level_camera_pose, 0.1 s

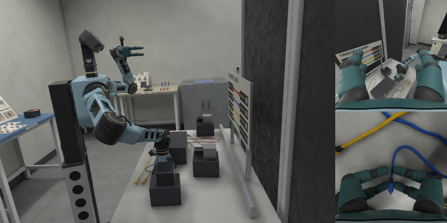R -60 590 952, 1 100 0, 66 -1 75, 6, tips 19 -11 109, 19 11 109, -19 12 109, -19 -12 109. L -205 -12 1308, 57 7 -82, -82 4 -57, 112, tips 19 66 131, 19 -66 131, -19 -66 131, -19 66 131. Base. Camera 1434, -2 26 97, 100 8 0
R485647488501600500566499575006t500500500i500500500m500500500r500500500 L449497577557507418418504443112t500500500i500500500m500500500r500500500 B500500500

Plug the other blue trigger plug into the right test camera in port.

R485648488501600500566499575000t500505500i500495500m500501500r500499500
